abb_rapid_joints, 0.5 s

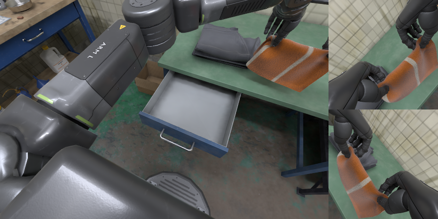R joints 115 45 -109 76 100 -49 7, 646 -252 1028, 7 2 -100, 92 40 8, 3, tips 17 42 123, 23 60 126, 4 60 125, -12 51 120, -27 55 110. L joints 101 -2 -83 57 64 -69 46, 640 -98 1027, 7 -2 -100, -96 28 -7, 5, tips 18 -46 123, 22 -67 126, 4 -66 125, -12 -57 121, -28 -62 109. Torso joints 250. Base. Head 26 54. Camera 97 34 1324, 46 25 -85, 43 -90 -3
T_ROB_R: MoveAbsJ [115.3,44.8,-108.5,75.6,100.2,-49.0,6.8], vmax, fine, tool0;
T_ROB_R: g_MoveTo 2.9;
T_ROB_R: Set_thumb [17.2,42.2,123.1];
T_ROB_R: Set_index [23.1,60.4,125.8];
T_ROB_R: Set_middle [4.0,59.9,125.1];
T_ROB_R: Set_ring [-12.1,50.9,120.3];
T_ROB_R: Set_little [-27.3,55.5,109.6];
T_ROB_L: MoveAbsJ [101.1,-1.7,-83.5,56.6,63.7,-68.6,45.6], vmax, fine, tool0;
T_ROB_L: g_MoveTo 5.4;
T_ROB_L: Set_thumb [18.2,-45.9,122.9];
T_ROB_L: Set_index [22.3,-66.8,125.6];
T_ROB_L: Set_middle [4.5,-65.9,125.2];
T_ROB_L: Set_ring [-11.9,-57.4,120.5];
T_ROB_L: Set_little [-27.9,-61.9,109.4];
Set_torso [250.3];
Set_base [0.0,0.0,0.0];
Set_head [25.7,54.3];

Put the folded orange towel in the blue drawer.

T_ROB_R: MoveAbsJ [115.3,44.7,-108.5,75.6,100.1,-49.0,6.9], vmax, fine, tool0;
T_ROB_R: g_MoveTo 0.3;
T_ROB_R: Set_thumb [20.4,75.6,103.9];
T_ROB_R: Set_index [19.9,38.4,116.6];
T_ROB_R: Set_middle [5.0,48.3,120.3];
T_ROB_R: Set_ring [-11.7,49.8,119.9];
T_ROB_R: Set_little [-27.2,55.5,109.6];
T_ROB_L: MoveAbsJ [101.2,-1.5,-83.5,56.8,63.6,-68.7,45.6], vmax, fine, tool0;
T_ROB_L: g_MoveTo 0.0;
T_ROB_L: Set_thumb [20.3,-78.0,103.7];
T_ROB_L: Set_index [20.5,-44.9,118.0];
T_ROB_L: Set_middle [4.1,-54.2,120.7];
T_ROB_L: Set_ring [-11.5,-56.2,120.3];
T_ROB_L: Set_little [-27.9,-61.8,109.4];
Set_base [-4.4,31.5,-0.7];
